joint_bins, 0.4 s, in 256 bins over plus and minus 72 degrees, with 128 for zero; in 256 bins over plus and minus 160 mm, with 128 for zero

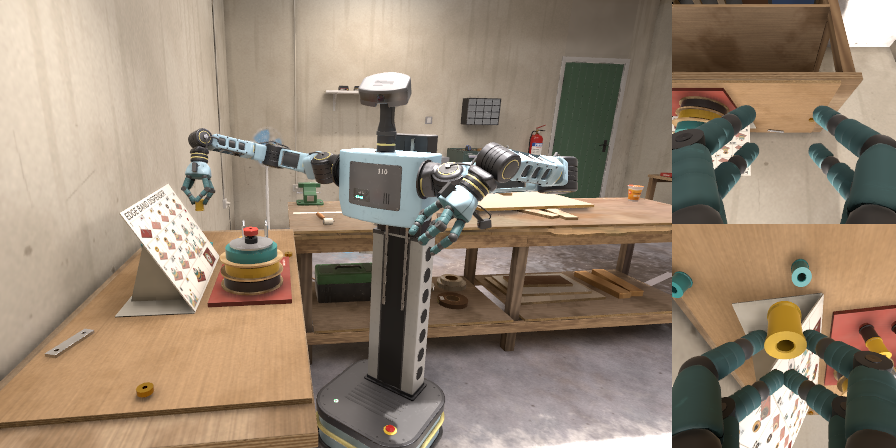R joints 67 99 -54 87 -72 89 43, 407 -545 1029, 28 22 -93, -62 79 -1, 24, tips 19 -20 130, 19 21 131, -19 6 127, -19 -7 126. L joints 60 105 -46 120 -56 61 60, 434 333 1069, 47 -47 -75, 71 70 0, 46, tips 19 31 131, 19 -31 131, -19 -31 131, -19 31 131. Torso joints 651. Base. Camera 1209 685 1322, -77 -59 -26, -61 79 2

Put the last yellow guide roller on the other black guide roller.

132 141 130 161 146 135 113 23 128 128 128 128 128 128 128 128 128 128 128 128 128 128 128 128 128 128 128 104 128 128 128 128 128 128 128 128 128 128 128 128 128 128 128 128
